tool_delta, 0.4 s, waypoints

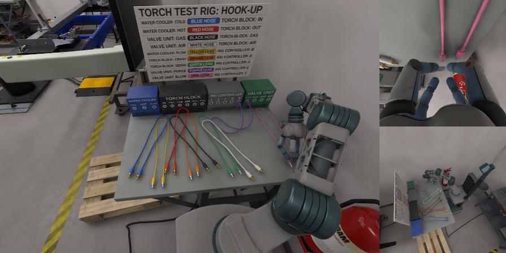R 475 631 370, 6 74 -67, 75 -47 -46, 33, tips 0 -26 158, 26 0 158, 0 26 157, -26 0 158. Base. Head -6 49. Camera 687, 0 75 66, 100 0 0

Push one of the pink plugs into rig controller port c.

R516483517501499502501t500499500i500500500m500500500r499500500 B500500500 E500500
